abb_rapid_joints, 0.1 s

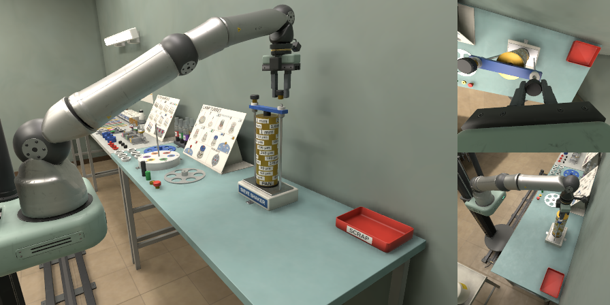R joints 19 57 53 32 -43 101 -13, 711 -70 391, 0 0 -100, 33 -94 0, 30. Torso joints 578. Base. Camera 44 -810 500, 51 81 -29, 84 -54 -3
MoveAbsJ [19.5,56.9,53.1,32.0,-43.2,101.2,-13.0], vmax, fine, tool0;
g_MoveTo 30.5;
Set_torso [578.4];
Set_base [0.0,0.0,0.0];

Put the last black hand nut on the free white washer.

MoveAbsJ [19.8,57.0,52.9,32.9,-43.2,100.2,-12.7], vmax, fine, tool0;
g_MoveTo 0.0;
Set_base [0.1,0.0,0.0];
